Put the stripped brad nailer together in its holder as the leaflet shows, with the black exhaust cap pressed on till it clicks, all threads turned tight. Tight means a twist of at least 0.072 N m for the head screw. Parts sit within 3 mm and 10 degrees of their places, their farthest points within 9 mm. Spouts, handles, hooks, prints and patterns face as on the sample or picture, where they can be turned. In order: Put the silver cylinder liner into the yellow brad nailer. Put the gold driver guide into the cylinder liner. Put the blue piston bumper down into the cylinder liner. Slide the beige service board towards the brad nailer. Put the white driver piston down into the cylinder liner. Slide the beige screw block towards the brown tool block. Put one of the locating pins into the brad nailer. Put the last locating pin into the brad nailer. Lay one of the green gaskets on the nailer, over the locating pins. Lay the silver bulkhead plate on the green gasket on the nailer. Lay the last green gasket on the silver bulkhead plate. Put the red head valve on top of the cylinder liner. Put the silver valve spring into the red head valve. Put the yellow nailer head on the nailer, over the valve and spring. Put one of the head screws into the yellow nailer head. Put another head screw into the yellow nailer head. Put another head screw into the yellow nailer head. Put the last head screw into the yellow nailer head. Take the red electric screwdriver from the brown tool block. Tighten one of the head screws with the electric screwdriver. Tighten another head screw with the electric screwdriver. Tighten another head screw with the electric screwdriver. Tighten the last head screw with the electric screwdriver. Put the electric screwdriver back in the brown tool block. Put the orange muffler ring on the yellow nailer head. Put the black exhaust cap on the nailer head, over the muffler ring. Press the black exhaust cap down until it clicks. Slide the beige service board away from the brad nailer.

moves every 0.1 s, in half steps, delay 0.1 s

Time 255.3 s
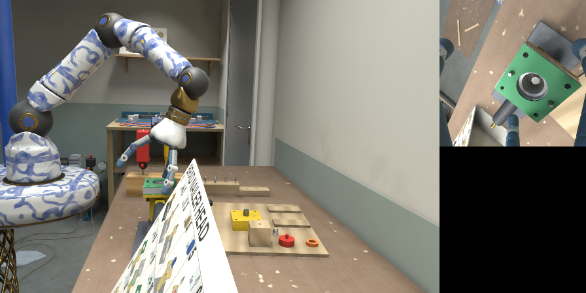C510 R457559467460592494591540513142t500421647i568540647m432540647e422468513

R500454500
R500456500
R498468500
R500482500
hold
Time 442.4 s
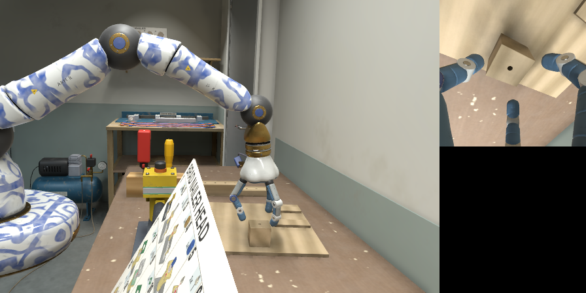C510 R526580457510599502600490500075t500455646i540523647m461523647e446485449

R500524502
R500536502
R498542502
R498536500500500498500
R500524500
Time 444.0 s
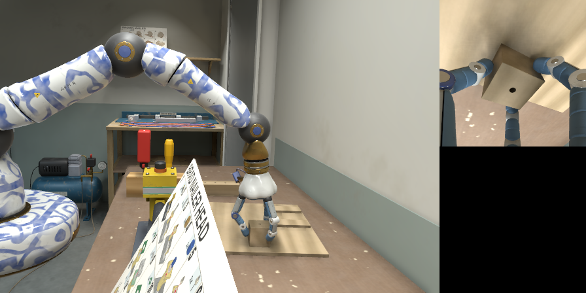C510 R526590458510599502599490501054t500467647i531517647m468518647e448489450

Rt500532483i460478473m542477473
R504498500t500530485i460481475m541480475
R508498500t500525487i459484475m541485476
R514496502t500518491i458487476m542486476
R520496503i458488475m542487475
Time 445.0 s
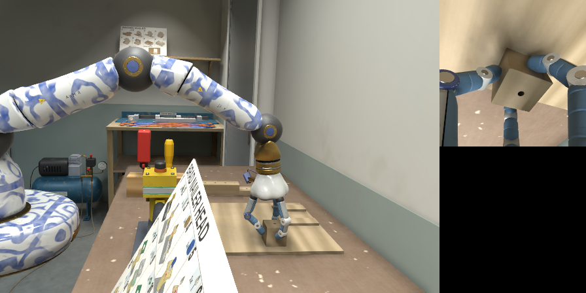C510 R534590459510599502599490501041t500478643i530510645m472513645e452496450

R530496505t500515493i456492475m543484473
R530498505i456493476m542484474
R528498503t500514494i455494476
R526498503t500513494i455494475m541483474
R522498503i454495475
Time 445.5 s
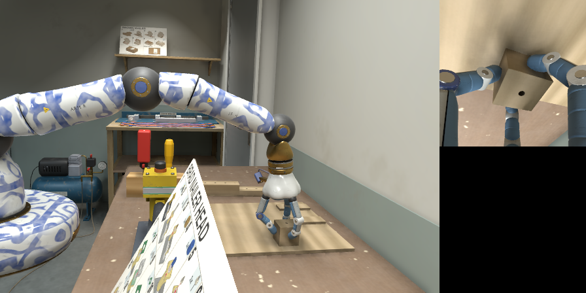C510 R541590460510599502599490502041t500478643i531509645m472515645e456507449

R514498502t500512494i454496475
Rm541482473
Rt500511495i453497475m541482474
Ri452498474
Rt500510495m540482474
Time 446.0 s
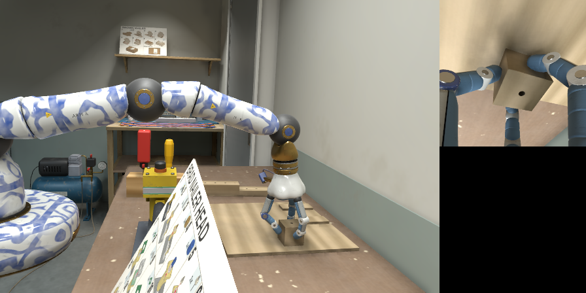C510 R544590460510599502599490502041t500478643i531509645m472515645e458513449

Rt500510496i452499474m540482475
hold
R502496500t500509496m541483474
hold
hold
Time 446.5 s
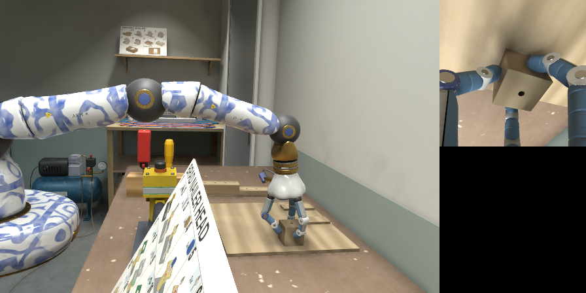C510 R544590460510599502599490502041t500478643i531509645m472515645e458513449

hold
Rt500507497i460496480m533487482
Rt500502499i487497496m513495496
Rt500499500i501500500m500500501
Rt500499500i501501500m500501500
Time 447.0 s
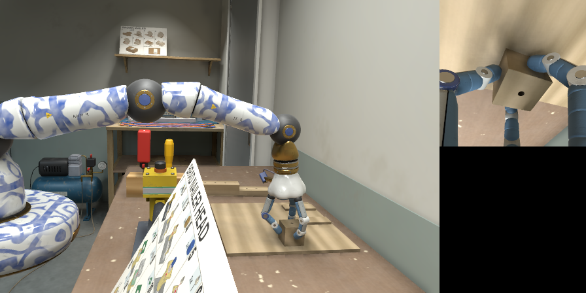C510 R544590460510599502599490501044t500477643i532509645m471515646e458513449

Rt500499500i501501500m499501500
R498498500t500498500i501502500m499501499
Rt500492501i503505500m496503500
Rt500484502i509510501m490507500
Rt500478503i512514501m486509501
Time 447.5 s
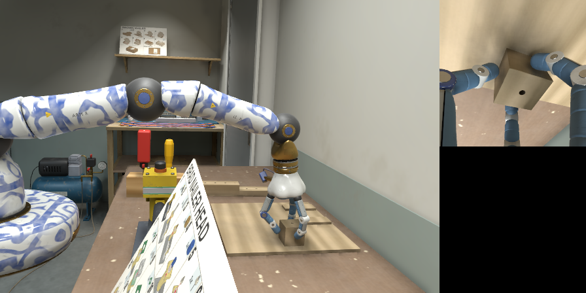C510 R544589460510599502599490501057t500469644i536514646m466518646e458513449

Ri508510501m490507500
Rt500489501i503506500m495504500
Ri500502500
R500496500
R500484500
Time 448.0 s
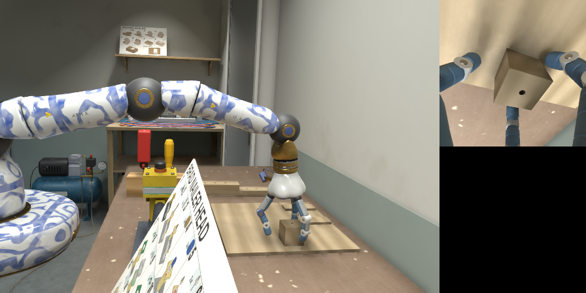C510 R544589460510599502599490501084t500451646i543524646m456525646e458512449

R500466500
R496444498
R490428498
R472422495
R454428492
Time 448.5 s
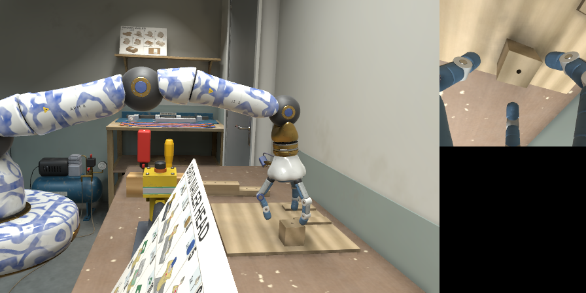C510 R543577460511599502599489501084t500450646i543525646m456525646e456507449

R438436488
R434446488
R444460492
R460472495
R480484497
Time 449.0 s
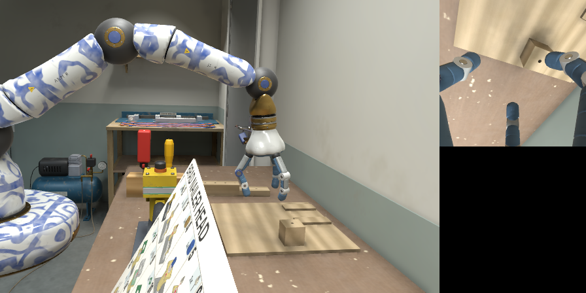C510 R528563458511599502599489501084t500450646i543525646m456525646e444482448

hold
hold
hold
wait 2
R500502500
hold
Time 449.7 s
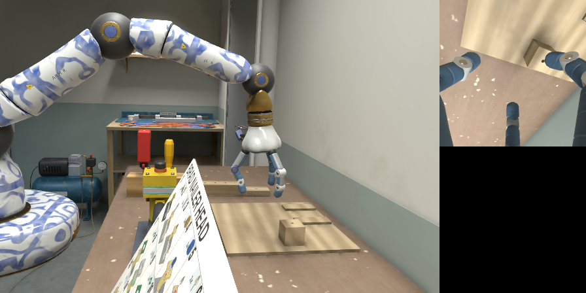C510 R527562457510599502599490501084t500450646i543525646m456525646e442480448

hold
hold
hold
hold
hold
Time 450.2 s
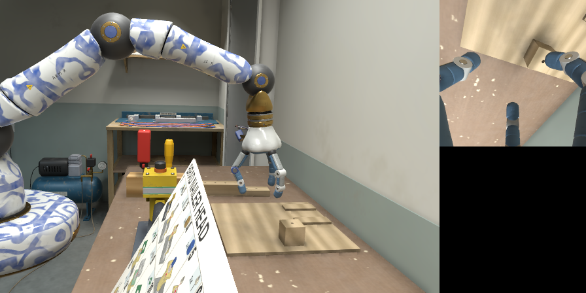C510 R527562457510599502599490501084t500450646i543525646m456525646e442480448

hold
hold
hold
hold
hold
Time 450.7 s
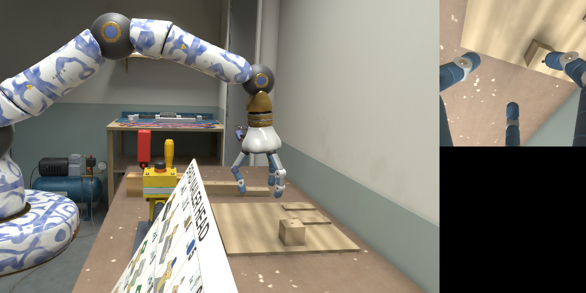C510 R527562457510599502599490501084t500450646i543525646m456525646e442480448

done
